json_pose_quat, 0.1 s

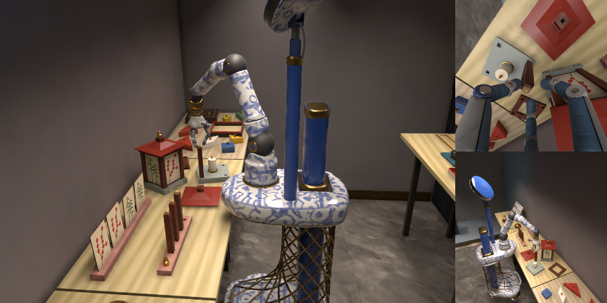R 386 -274 228, 1 -1 -100, 96 28 0, 37, tips 0 -26 146, 23 13 146, -23 13 147. Base. Camera 6 1474 920, 12 -91 -39, -99 -12 -3
{"arm": {"position": [0.386, -0.274, 0.228], "rotation": [0.005, 0.602, 0.798, -0.002], "gripper": 0.037, "thumb": [0.000, -0.026, 0.146], "index": [0.023, 0.013, 0.146], "middle": [-0.023, 0.013, 0.147]}, "base": [0.000, 0.000, 0.000]}

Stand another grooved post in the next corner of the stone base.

{"arm": {"position": [0.385, -0.228, 0.248], "rotation": [0.001, 0.552, 0.834, 0.000], "gripper": 0.040, "thumb": [0.000, -0.028, 0.146], "index": [0.025, 0.014, 0.146]}}
